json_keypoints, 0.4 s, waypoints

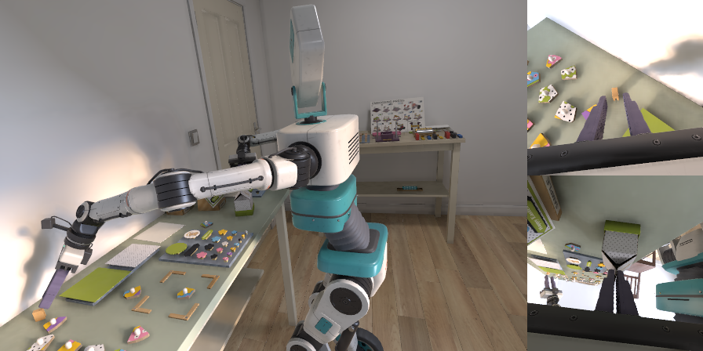R 441 -91 971, -31 76 -57, -93 -37 0, 5. L 627 648 902, 38 50 -78, 80 -60 0, 32. Base. Camera -250 949 1377, 46 -84 -29, -89 -45 -12
{"right": {"points": [477.3, -182.4, 1039.4, 452.3, -86.3, 970.8, 429.1, -95.6, 970.9]}, "left": {"points": [582.1, 587.3, 995.7, 648.2, 631.9, 902.3, 606.6, 663.2, 902.3]}, "base": [0.0, 0.0, 0.000]}

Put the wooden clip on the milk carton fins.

{"right": {"points": [477.6, -181.7, 1039.6, 453.5, -85.4, 970.9, 428.2, -95.5, 971.0]}, "left": {"points": [595.1, 606.4, 966.5, 662.3, 649.4, 873.1, 621.5, 681.7, 873.2]}}
